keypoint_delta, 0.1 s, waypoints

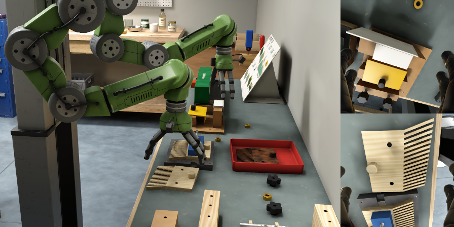R 21 547 1204, 0 100 1, -98 0 21, 126, tips 18 -83 141, 18 83 141, -18 83 142, -18 -83 142. L 210 476 1688, 0 100 0, 20 0 -98, 126, tips 18 74 147, 18 -74 147, -18 -74 147, -18 74 147. Base. Camera 620, 0 32 95, 100 -1 0

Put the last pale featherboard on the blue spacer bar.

R500516501501500498501501500t500501501i500499500m500500500r500500500 L500500501 B500500500
